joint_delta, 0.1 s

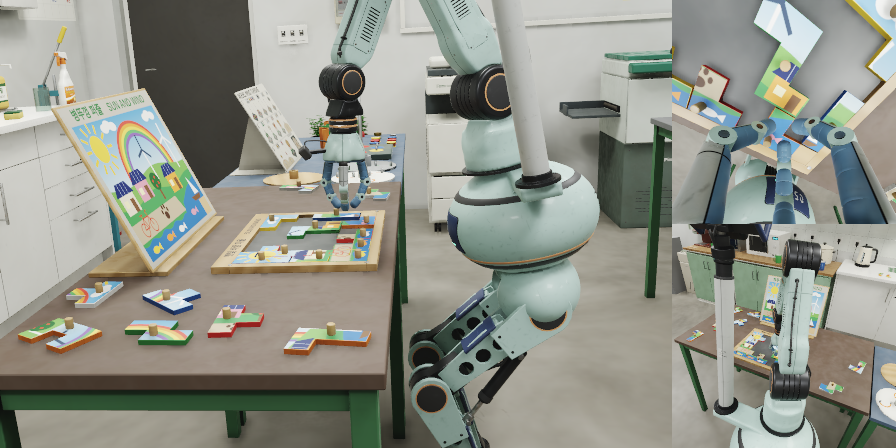R joints -29 9 135 -12 26 128, 271 160 59, 2 1 -100, 2 -100 -1, 22, tips 0 -19 146, 16 10 147, -17 10 147. Torso joints 195. Base. Camera 142 1630 402, 10 -96 -26, -99 -9 -6

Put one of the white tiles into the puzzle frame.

R602493500527501440501t500499500i500500500m500500499 B500500500
